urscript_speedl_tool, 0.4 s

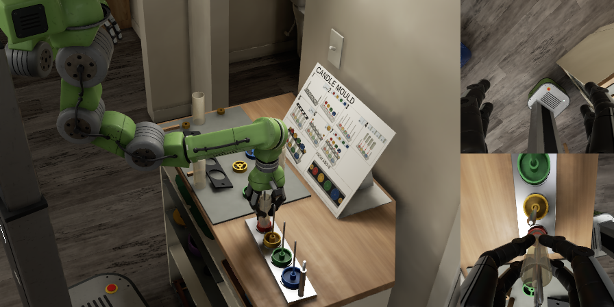R 99 1110 1190, 0 100 1, -95 1 -32, 3, tips 19 -9 146, 18 10 146, -18 10 146, -18 -12 146. L -459 951 1900, 0 100 0, 95 0 -32, 126, tips 18 74 147, 18 -74 147, -18 -74 147, -18 74 147. Base. Camera 1200, 0 61 79, 100 0 0

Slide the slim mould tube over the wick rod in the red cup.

speedl(in_tool([0.000, -0.001, 0.001, 0.00, 0.00, 0.00]), a=5) # right
rq_move(244) # right
set_thumb([0.002, -0.024, 0.009]) # right
set_index([-0.003, 0.031, 0.011]) # right
set_middle([-0.003, 0.034, 0.013]) # right
set_ring([-0.003, -0.035, 0.013]) # right
speedl(in_tool([0.000, 0.000, 0.000, 0.00, 0.00, 0.00]), a=5) # left
rq_move(0) # left
set_thumb([0.000, 0.000, 0.000]) # left
set_index([0.000, 0.000, 0.000]) # left
set_middle([0.000, 0.000, 0.000]) # left
set_ring([0.000, 0.000, 0.000]) # left
set_base([0.000, 0.000, 0.000])
